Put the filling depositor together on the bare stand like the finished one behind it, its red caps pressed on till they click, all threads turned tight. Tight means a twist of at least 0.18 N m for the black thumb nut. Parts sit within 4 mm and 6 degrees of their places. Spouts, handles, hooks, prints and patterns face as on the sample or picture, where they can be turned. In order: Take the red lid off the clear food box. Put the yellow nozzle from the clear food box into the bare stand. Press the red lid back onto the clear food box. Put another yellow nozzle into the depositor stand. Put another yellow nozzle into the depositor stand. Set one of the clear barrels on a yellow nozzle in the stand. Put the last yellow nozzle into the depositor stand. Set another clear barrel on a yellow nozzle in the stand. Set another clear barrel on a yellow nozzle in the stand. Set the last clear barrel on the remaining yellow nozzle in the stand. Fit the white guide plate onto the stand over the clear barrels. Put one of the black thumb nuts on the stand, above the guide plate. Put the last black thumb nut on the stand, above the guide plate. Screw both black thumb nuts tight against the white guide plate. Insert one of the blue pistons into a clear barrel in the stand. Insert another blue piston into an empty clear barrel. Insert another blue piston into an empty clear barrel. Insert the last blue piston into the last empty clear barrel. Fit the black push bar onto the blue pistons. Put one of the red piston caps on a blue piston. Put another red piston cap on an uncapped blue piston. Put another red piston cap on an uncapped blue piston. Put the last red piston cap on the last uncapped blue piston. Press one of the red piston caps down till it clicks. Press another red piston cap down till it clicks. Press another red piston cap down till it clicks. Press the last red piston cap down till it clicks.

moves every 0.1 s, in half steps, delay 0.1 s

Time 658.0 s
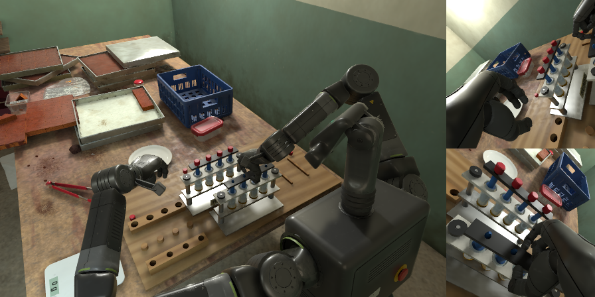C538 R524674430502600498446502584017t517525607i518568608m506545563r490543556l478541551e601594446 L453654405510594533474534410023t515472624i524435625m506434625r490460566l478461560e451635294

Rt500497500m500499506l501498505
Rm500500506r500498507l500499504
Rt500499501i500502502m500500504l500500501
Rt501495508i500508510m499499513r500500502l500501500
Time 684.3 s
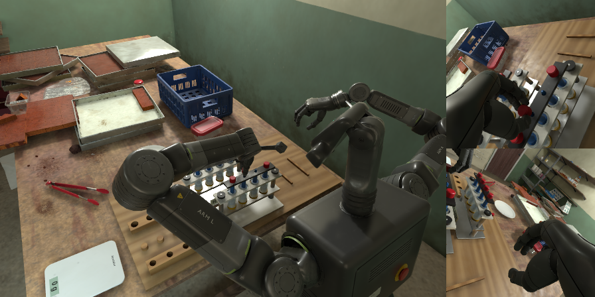C538 R580654482466594506407466517030t515524624i523569625m507569625r490540566l479539560e682634437 L520662427501600503499503400014t515468624i524439625m506440625r490457556l478458551e463596347

L500514496t501492498i499504499
L498514496
L497508497
L497504499t501493498m500502499
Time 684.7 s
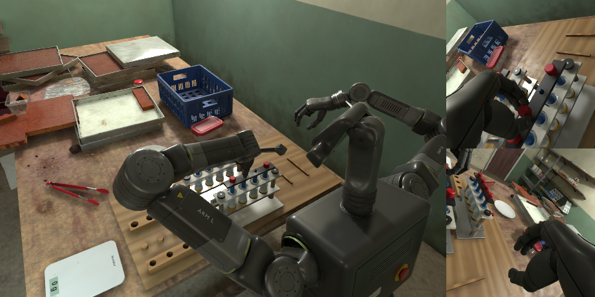C538 R580654482466594506407466517030t515524624i523569625m507569625r490540566l479539560e683634437 L520664427501600503499503400014t515468624i524439625m506440625r490457556l478458551e463597348

L499506498
L499508498t501494499l501500501
L500508496
Lt501493498m500503499
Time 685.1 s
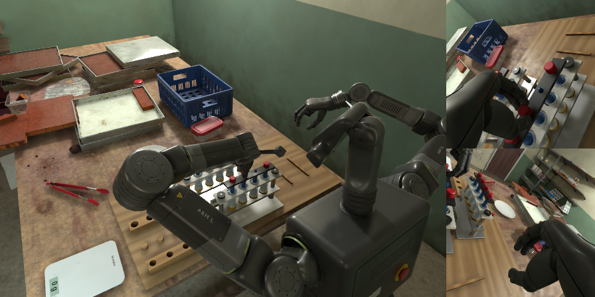C538 R580654482466594506407466517030t515524624i523569625m507569625r490540566l479539560e683634437 L520666427501600503499503400014t515468624i524439625m506439625r490457556l478458551e463598348

hold
L499498498t501494498i499504499m500502499
Lt501495499r500500501l500501501
Lt501493499m500503499
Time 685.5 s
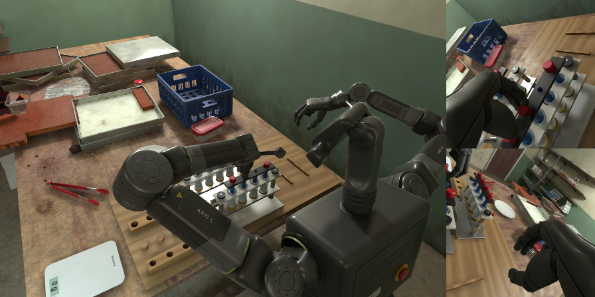C538 R580654482466594506407466517030t515524624i523569625m507569625r490540566l479539560e683634437 L520666426501600503499503400014t515468624i524439625m506439625r490457557l478458551e462598348

Lt500496499i500502499m500501499r500501500
Lt500500499i501500500m500500501r500500499l500499499
Lt500501500i500499500m500499500
Lt500502500i500498500m500498500
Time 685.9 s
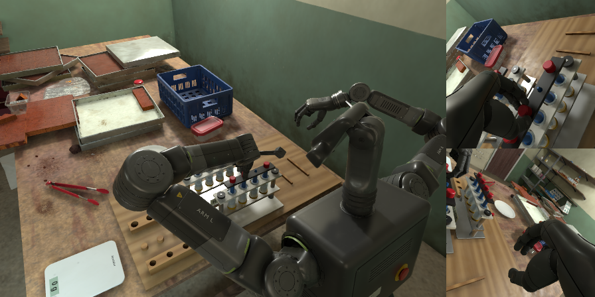C538 R580654482466594506407466517030t515524624i523569625m507569625r490540566l479539560e683634437 L520666427501600503499503400015t515469624i524438625m506439625r490458557l478459552e462598348

Lt500502500i499497500m500497500
Lt500503500i500497500m500497500
Lt500505500i500494500m500494500r500501502l500500501
Lr500503504l501503503
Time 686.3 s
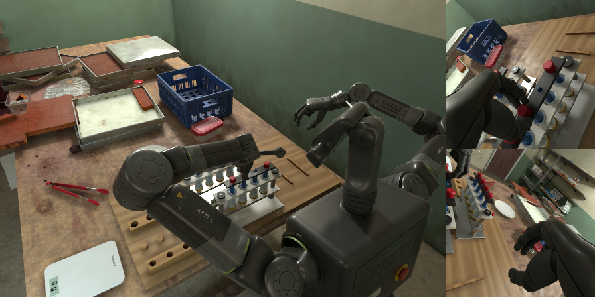C538 R580654482466594506407466517030t515524624i523569625m507569625r490540566l479539560e683634437 L520667427501600503499503400021t515472624i524435625m506436625r490457557l478458551e462598348

Lm500496500r500502506l501503505
Lr500500504l501502505
L497482499t500501500i500499500m500498500r500500503e506488493
L495452502r500500502l500499503
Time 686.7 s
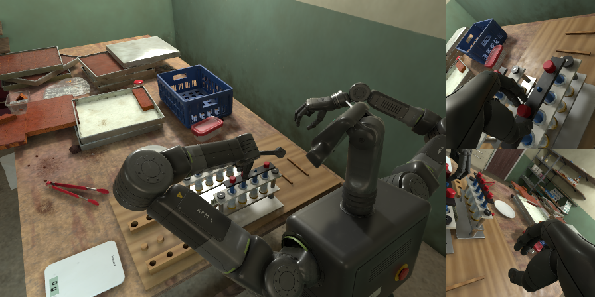C538 R580654482466594506407466517030t515524624i523569625m507569625r490540566l479539560e683634437 L520667427501600503499503400030t515475624i524431625m506431625r490460562l478461556e462598348

L478434519t500501500r500500502l500500502
L451440542499502498500r500500502
L428460565498504496500r500500502
L417480574500504496500l501500501e488528516
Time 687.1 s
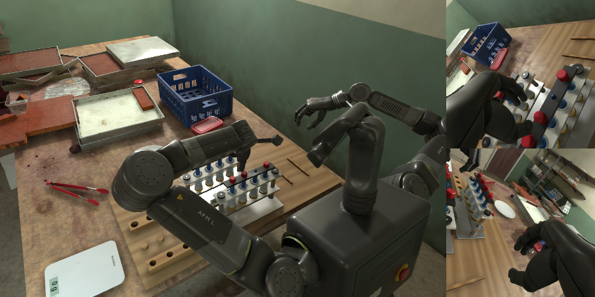C538 R581654482466594506408466517030t515524624i523569625m507569625r490540566l479539560e683634437 L515656431501600503499503400032t515476624i524430625m506429625r490460565l478461559e463596345

L416494577501504497500
L416504577502504499500
L417514574502504499500
L417522574502504499500e495544544
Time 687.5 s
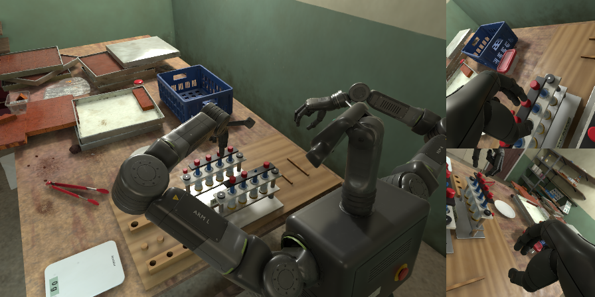C538 R580654482466594506407466517030t515524624i523569625m507569625r490540566l479539560e682634437 L499655446503600502496503400032t515476624i524430625m506429625r490460566l479461560e460603350

L419530573501504497500e500546550
L420536572501504497500e504550553
L423546569502504499500e507556556
L425554568502504499500e512562556
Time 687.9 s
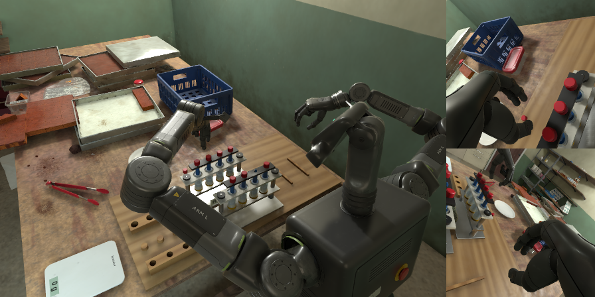C538 R580654482466594506407466517030t515524624i523569625m507569625r490540566l479539560e683634437 L483661462505600502493503400032t515476624i524430625m506429625r490460566l479461560e460613360

L430560564e517566558
L434572558502502499500e522570560
L442582552502502499500e528572558
L451590543502502499500e533574555
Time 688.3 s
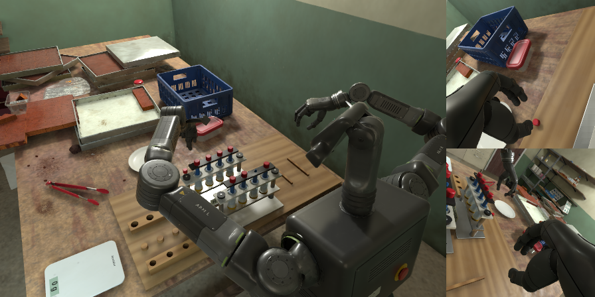C538 R580654482466594506407466517030t515524624i523569625m507569625r490540566l479539560e683634437 L469673475506600502491503400032t515476624i524430625m506429625r490460566l479461560e463625372

L462598532502502499500e535576550
L472604521e533574540
L483608512e529572531
L493608505e525568522
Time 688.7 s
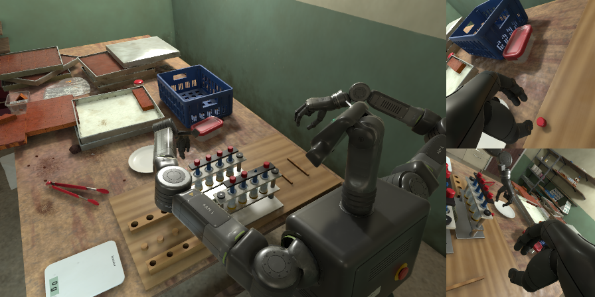C538 R580654482466594506407466517030t515524624i523569625m507569625r490540566l479539560e683634437 L461693482508600502489503401032t515476624i524430625m506429625r490460566l479461560e469640382

L497582499
L501540497
hold
hold
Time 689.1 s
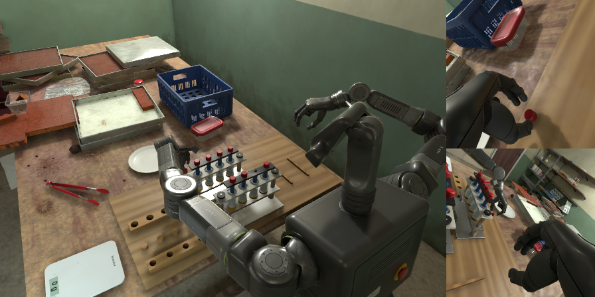C538 R580654482466594506407466517030t515524624i523569625m507569625r490540566l479539560e683634437 L460710483507600503489503401032t515476624i524430625m506429625r490460566l479461560e473650384

hold
L498514495
L497530493t500498500i500503500m500503500
L499532492t500496500i500505500m500505500
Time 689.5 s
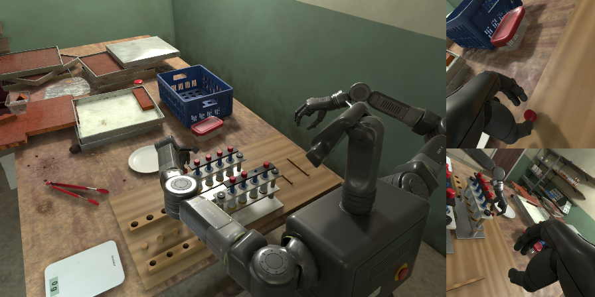C538 R580654482466594506407466517030t515524624i523569625m507569625r490540566l479539560e683634437 L460710483507600503489504401032t515476624i524430625m506429625r490460566l479461560e473651384

L500516496i500505500m500505500
Lt500497500i500505500m500505500
Lt500497500i500505500m500505500
Lt500497500
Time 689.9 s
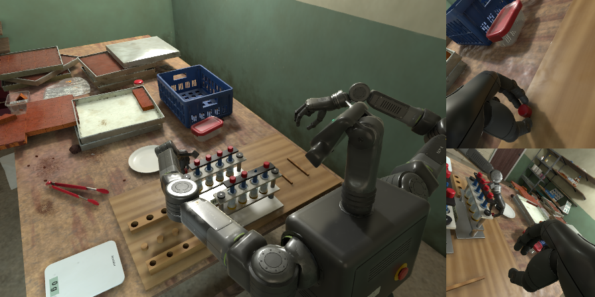C538 R580654482466594506407466517030t515524624i523569625m507569625r490540566l479539560e683634437 L459715483507600503489504401022t515472624i524435625m506435625r490460566l479461560e473653385

Lt500497500
Lt501496499i499503499m500503499
Lt502484495i498509497m499508497r500500498l500500498
Lt503475490i498514495m499512494r500500497
